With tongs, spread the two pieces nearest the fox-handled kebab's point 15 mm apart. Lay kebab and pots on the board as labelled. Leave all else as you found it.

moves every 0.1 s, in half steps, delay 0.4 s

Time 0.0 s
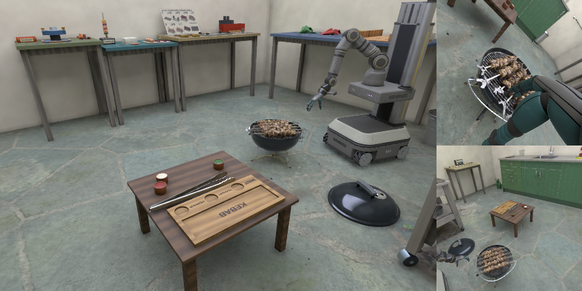C527 R672664711500600500404500470081t513490603i518589604m503590605e721544732

hold
R498488493494506498500
R495472482486514496500
R491446464472528495500
R489422449458540493500
R486404436449550490500
R486394430443556489500
R485390425443558489500
R485390424441558488500
R485390424441558488500
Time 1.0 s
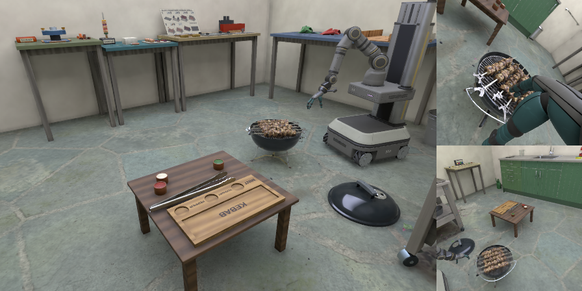C527 R671658707501599489402499482081t513490603i518589604m503590605e724540733

R487392424439558488500
R488392422439558488500
R488392422441560488500
R488392422441558488500
R490396423443556489500
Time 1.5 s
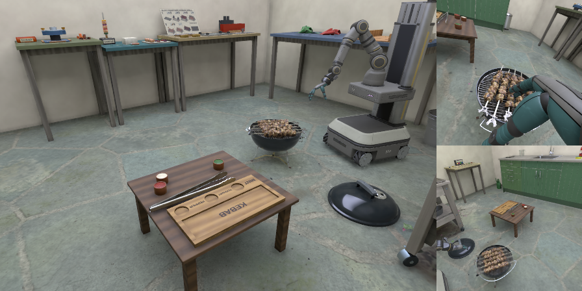C527 R668637691497588453402507519081t513490603i518589604m503590605e735531734

R492408431449550490500
R493426442459540491500
R494448461471528494500
R496470478
hold
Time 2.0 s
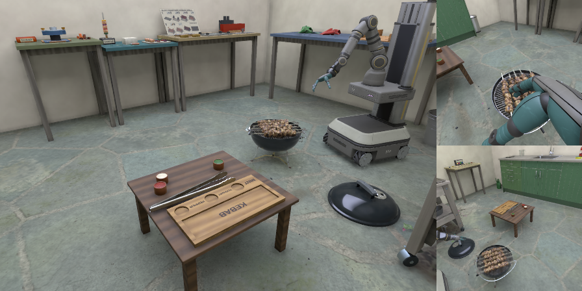C527 R665615676479565427417528548081t513490603i518589604m503590605e745524728

hold
hold
hold
R500502500
R499510502e500510500
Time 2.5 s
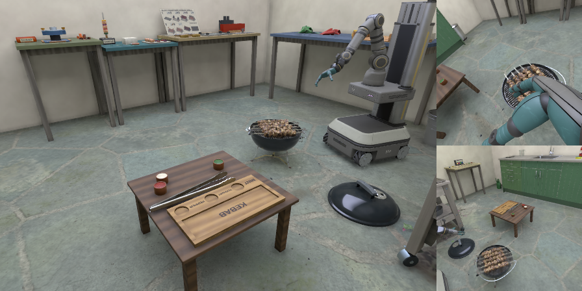C527 R664605668467551421428541556081t513490603i518589604m503590605e751522723

R499524502e500526500
R499544502e498542501
R500560500e491556504
R500568500e488560505
R500566500e491560504
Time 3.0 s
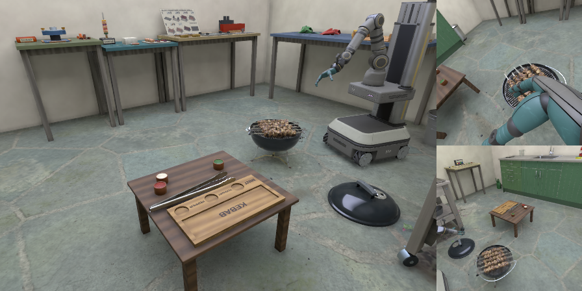C527 R664605668466551420428541556081t513490603i518589604m503590605e751522723

R499560502e498558501
R500556500e500558500
R500556500e502558501
R500556500e502558499
R500552500e507556498
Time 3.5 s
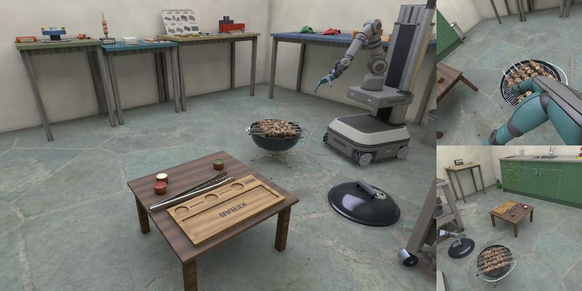C527 R664616668466551421428541556081t513490603i518589604m503590605e749531723

R500538500e512548495
hold
hold
R498502501
hold
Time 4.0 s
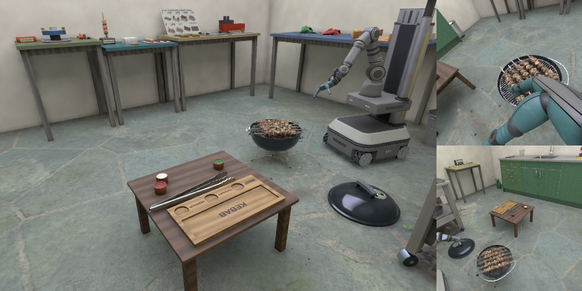C527 R664626668466551421428541556081t513490603i518589604m503590605e749543723

hold
hold
B501497502
B501493505
B502489508
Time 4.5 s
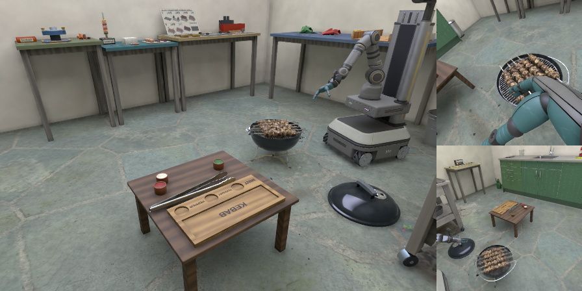C527 R664629668466551420428541556081t513490603i518589604m503590605e751546723

B503485511
B505481514
B505477517
B506474519
B507470522
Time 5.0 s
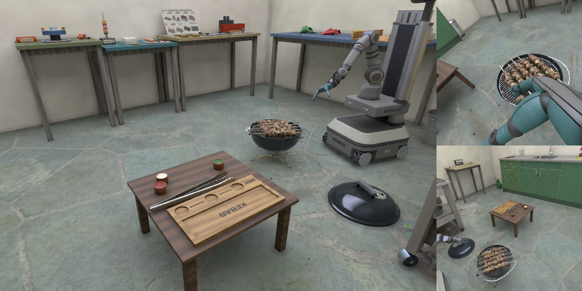C527 R664629668467551420428541556081t513490603i518589604m503590605e749546725

B508466525
B509462527
B510459530
B511456532
B511453535
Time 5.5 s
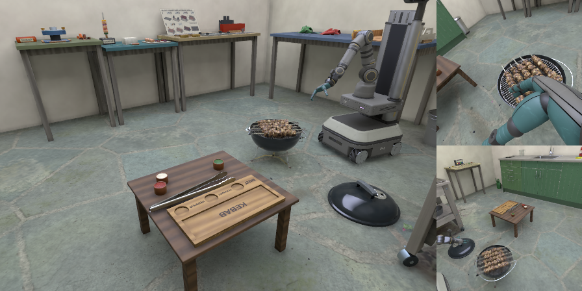C527 R661629671472551418424541551081t513490603i518589604m503590605e743546733

B512449537
B513446540
B514443541
B515441543
B516438545
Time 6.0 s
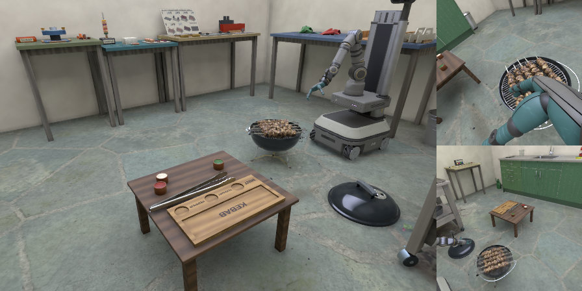C527 R656629677481551416419541543081t513490603i518589604m503590605e732546746

B516436548
B517434549
B517432550
B518429551
B519428553
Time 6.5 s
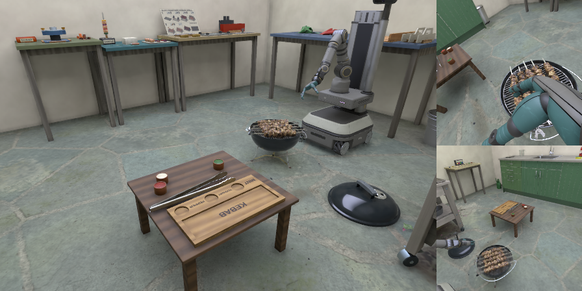C527 R649629683494551414414541530081t513490603i518589604m503590605e713546763

B520426555
B520425556
B520424556
B520423556
B520422557
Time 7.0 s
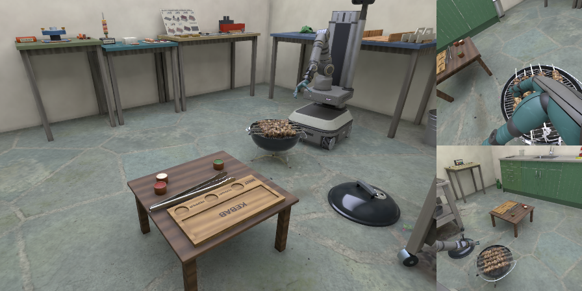C527 R639629689509551414410541514081t513490603i518589604m503590605e688546779

B520421558
B521421559
B521421558
B521421558
B521421558
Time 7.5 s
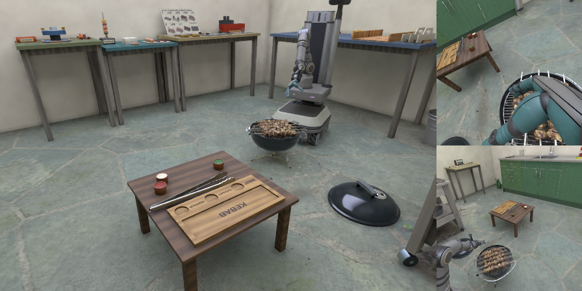C527 R627629693526551418409541496081t513490603i518589604m503590605e657546792

B521422558
B521422557
B520423557
B520424556
B520425555
